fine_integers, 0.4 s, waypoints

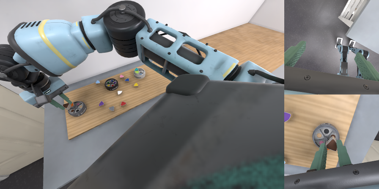R 563 34 895, 0 0 -100, -17 99 0, 23. L 360 318 998, -1 0 -100, 0 -100 0, 110. Base. Head -46 54. Camera 181 -52 1253, 41 -42 -81, -72 -70 0
56350,3352,89471,2666,-31301,77,2300,35985,31825,99813,31408,7,-108,11000,0,0,0,-7999,9485

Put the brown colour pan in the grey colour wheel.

56462,3686,89391,2314,-31369,-14,2000,35978,31802,99824,31399,5,-102,11000,-20,-2,-1,-7994,9484
